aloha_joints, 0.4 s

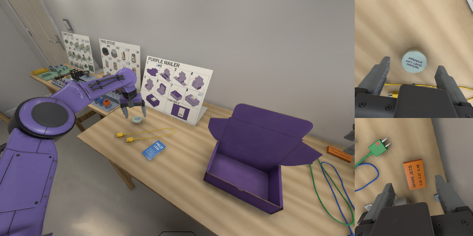R joints 122 77 60 50 -51 -110 -41, 451 -716 79, 7 -6 -100, 74 -66 9, 76. L joints 116 13 34 48 -10 -92 49, 661 225 58, -1 0 -100, 11 -99 0, 85. Torso joints 652. Base. Head 0 43. Camera 134 0 524, 73 0 -68, 0 -100 0
[2.025, 0.230, 0.599, 0.845, -0.173, -1.605, 0.860, 0.90, 2.126, 1.337, 1.048, 0.878, -0.888, -1.920, -0.713, 0.81, 0.652, 0.000, 0.000, 0.000, -0.001, 0.749]

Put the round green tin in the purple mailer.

[2.024, 0.230, 0.599, 0.844, -0.173, -1.604, 0.859, 0.90, 2.060, 1.343, 1.017, 0.877, -0.912, -1.784, -0.786, 0.81, 0.652, 0.000, 0.000, 0.001, -0.001, 0.749]
